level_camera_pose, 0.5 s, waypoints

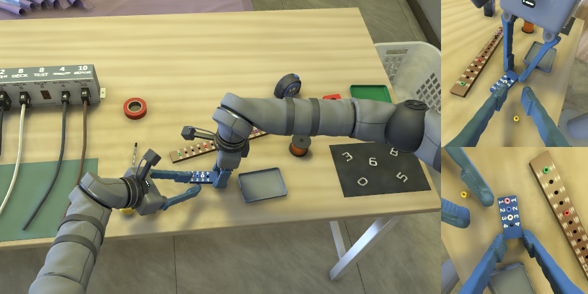R 45 926 510, -9 100 0, -1 0 100, 28. L -28 894 467, 70 58 43, 52 0 -85, 24. Camera 942, 4 84 54, 100 -5 0
R511731377491600500499500600028 L493724367570558543552500415024

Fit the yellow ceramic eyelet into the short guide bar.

R511731377491600500499500600020 L489726361570557542552500414024
